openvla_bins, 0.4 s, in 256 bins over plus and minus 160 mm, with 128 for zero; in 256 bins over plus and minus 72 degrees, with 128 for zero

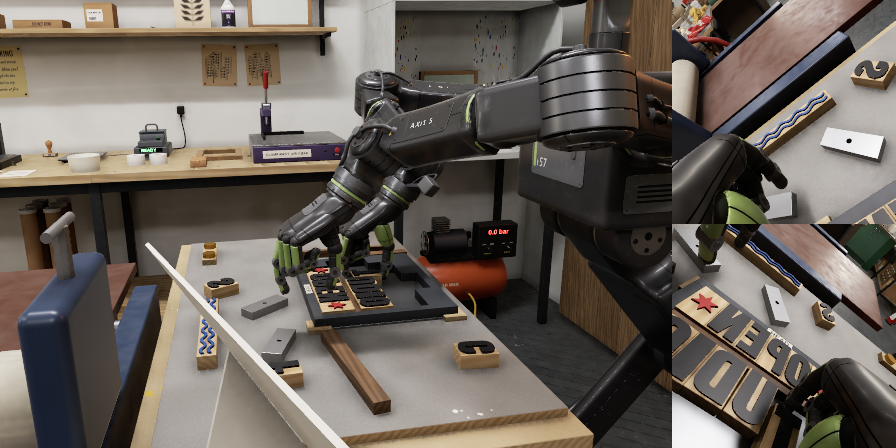R 52 89 1023, 2 97 24, -99 6 -16, 30, tips 15 15 124, 15 76 125, 6 45 63, -10 42 56, -22 41 51. L -42 86 843, 2 96 26, 98 -7 16, 34, tips 15 -13 124, 15 -80 126, 6 -44 74, -10 -40 66, -22 -39 60. Base. Camera 386, -2 -97 -26

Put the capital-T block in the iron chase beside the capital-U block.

129 131 124 128 128 128 39 128 128 128 128 128 128 128 128 128 128 128 128 128 128 128 128 128 128 128 128 128 91 128 128 128 128 128 128 128 128 128 128 128 128 128 128 128 128 128 128
